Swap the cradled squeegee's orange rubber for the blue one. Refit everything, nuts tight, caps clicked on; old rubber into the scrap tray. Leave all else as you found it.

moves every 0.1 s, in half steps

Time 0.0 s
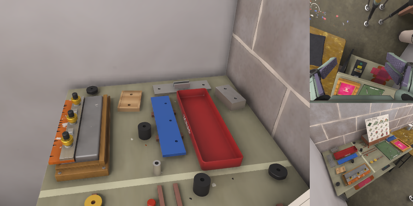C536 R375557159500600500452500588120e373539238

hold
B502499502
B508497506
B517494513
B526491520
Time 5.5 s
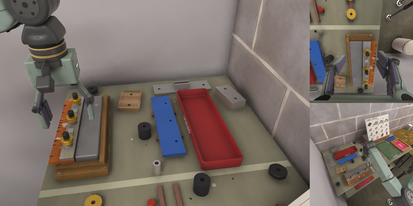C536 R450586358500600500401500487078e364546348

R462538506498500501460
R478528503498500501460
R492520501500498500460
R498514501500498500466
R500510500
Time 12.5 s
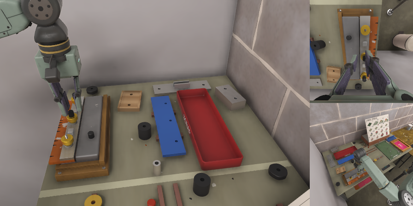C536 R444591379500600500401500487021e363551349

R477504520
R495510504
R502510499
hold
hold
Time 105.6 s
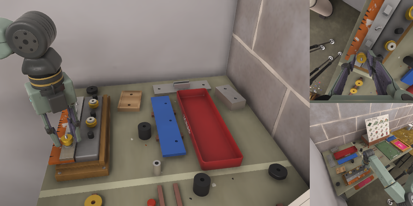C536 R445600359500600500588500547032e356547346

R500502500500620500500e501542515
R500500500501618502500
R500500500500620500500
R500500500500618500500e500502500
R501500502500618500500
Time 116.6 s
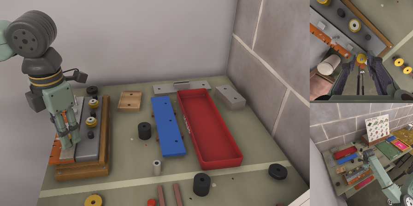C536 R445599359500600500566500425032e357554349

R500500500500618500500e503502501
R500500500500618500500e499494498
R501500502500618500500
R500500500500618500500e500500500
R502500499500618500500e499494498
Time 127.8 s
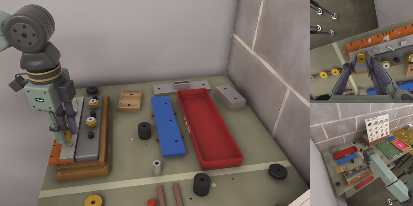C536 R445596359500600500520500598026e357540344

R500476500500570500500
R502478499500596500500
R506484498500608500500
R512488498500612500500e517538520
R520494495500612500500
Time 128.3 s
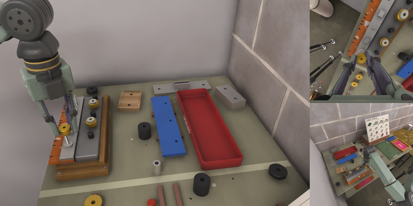C536 R447591358500600500588500548026e359547347

R530498494500612500500e530512513
R533500493502612499500e530496507
R533504493502614499500
R531512492500612500500e530506509
R531516492500612500500e528504507
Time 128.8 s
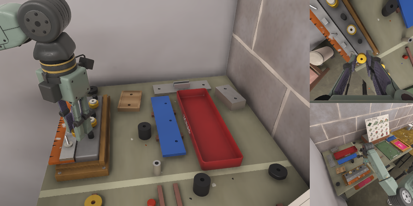C536 R455592357500600500584500446026e367550350

R525514494500612500500e522516509
R516514497500608500500e511504502
R506524500500582500500e500500500
R502532499499552498500e497514503
R500530500499526498500
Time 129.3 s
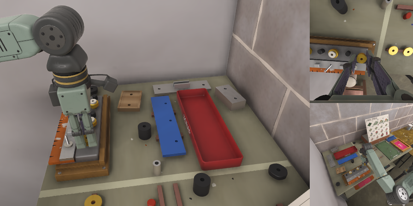C536 R459598356500600500518500402026e370552351

R500522500
R500512500
R500508500
hold
hold
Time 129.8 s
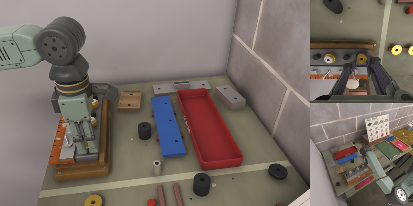C536 R459601356500600500514500401026e370554352

hold
R500500500500500500510
hold
hold
hold
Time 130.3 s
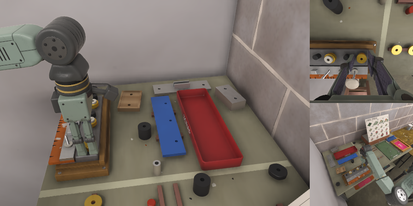C536 R459601356500600500514500401036e370554352

R500494500
R500482500
R486470503
R461464509
R442472515500500500493
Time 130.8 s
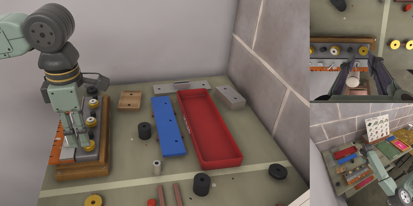C536 R454595357500600500514500401036e367552351

R436488515
R451502512
R479512505
R496514501
hold
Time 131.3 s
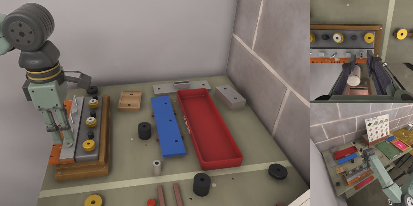C536 R445596359500600500514500401029e357553348

hold
hold
R502516499
R502532499
R502534499
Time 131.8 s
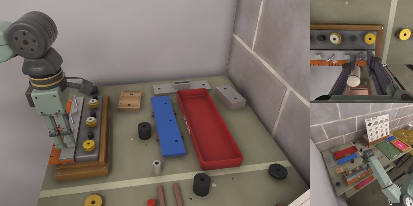C536 R446601359500600500514500401029e357555349

R500526500
R498514501
R500508500
hold
hold
R500502500500500500490
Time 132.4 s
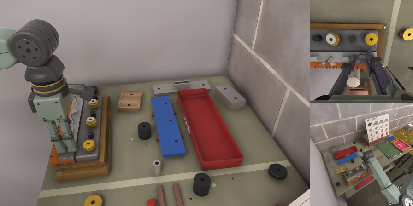C536 R446603359500600500514500401029e357556349

R500502500500500500490
R500502500500500500488
hold
hold
hold
R500492500
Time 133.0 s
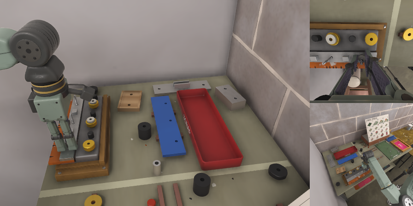C536 R446604359500600500514500401018e357556349

R500484500
R500472500
R500464500
R500464500
R506472498
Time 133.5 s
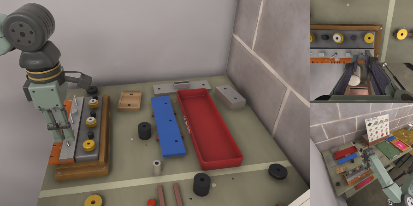C536 R446596359500600500514500401018e358553348

R528480495
R551490489
R561502486
R558514485
R537522492
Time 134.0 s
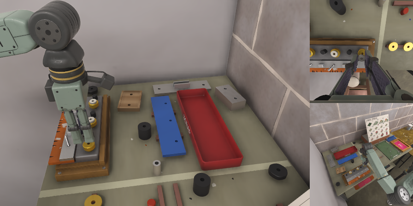C536 R459595356500600500514500401018e369550351

R512526498
R500520500
R497510499
R500506500
hold
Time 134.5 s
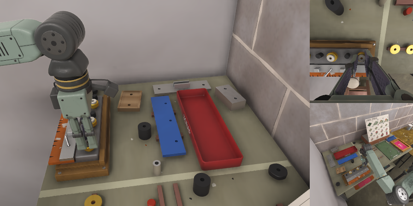C536 R459599356500600500514500401018e370552351

R500500500
hold
R500500500500500500510
hold
hold
hold
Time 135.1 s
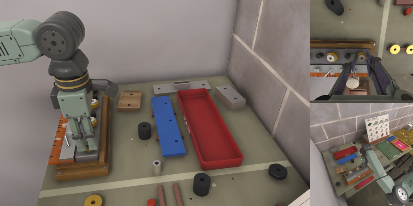C536 R459599356500600500514500401028e370552351

R500498500
R500490500
R499478503500500500540
R491474511500500500540
R481474525500500500540
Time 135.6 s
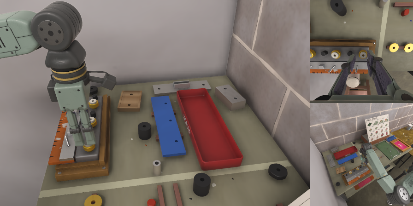C536 R458594358500600500514500401035e370550351

R465480552500500500540
R452490571500500500540
R445496580500500500540
R446500577500500500540e470500493
R460502558501500502540e477484489
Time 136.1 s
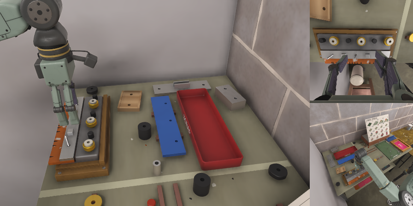C536 R445592377500600499514499401079e362551349

R476504536503500501538e489484491
R489508516
R497512505
R500512500500500500500
R501508497
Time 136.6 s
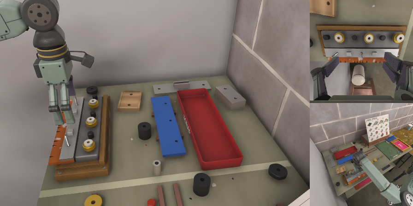C536 R443595380500600500514500401112e360550348

hold
R500502500
hold
hold
R500518500
R498536501
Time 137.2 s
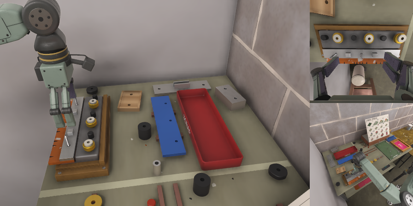C536 R443597380500600500514500401112e360551348

R498540501
R500534500
R500524500
R500516500
R500508500
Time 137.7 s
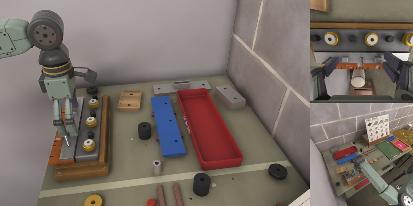C536 R443605380500600500514500401112e359554349

R500504500
hold
R502500499500500500473
hold
R500500500
hold
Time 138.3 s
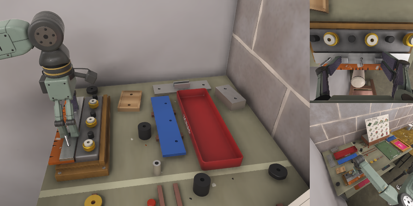C536 R443605380500600500514500401103e359555349

hold
hold
hold
hold
hold
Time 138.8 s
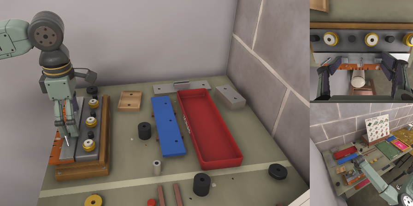C536 R443605380500600500514500401101e359555349

hold
R500494500
R500488500
R500478500
R500468500
R500462500
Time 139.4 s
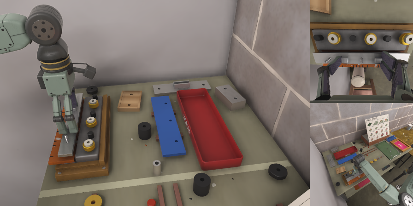C536 R443602380500600500514500401101e359553349

R500462500
R500468500
R500474500
R500484500
R500490500
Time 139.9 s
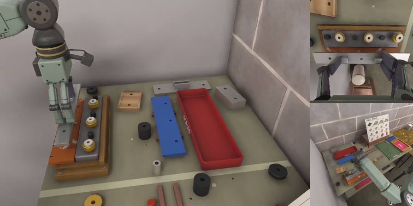C536 R443593380500600500514500401101e360549348

hold
hold
hold
R520490495
R542482488
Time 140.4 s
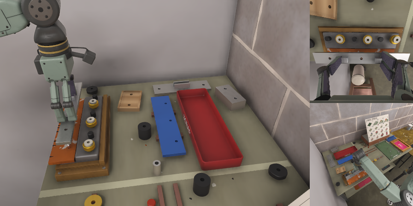C536 R445592379500600500514500401101e361548348

R575484479
R605492473
R617512471
R612530470
R583534478
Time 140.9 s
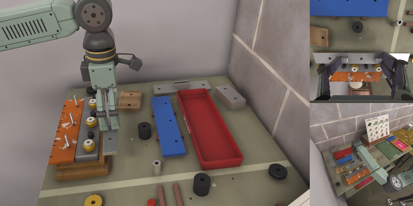C536 R473594372499600500514500401101e385547351

R552534487
R523548494
R508564497
R500566500
R498556501
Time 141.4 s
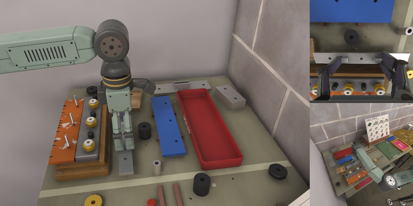C536 R478609371500600500514500401101e390554353

R497540499
R500524500
R500514500
R500510500
hold
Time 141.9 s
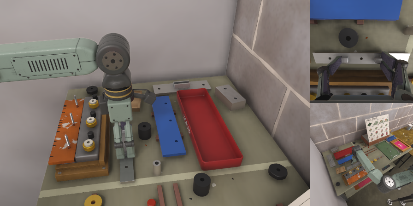C536 R478615371500600500514500401101e390557354

hold
hold
hold
R500502500500500500511
hold
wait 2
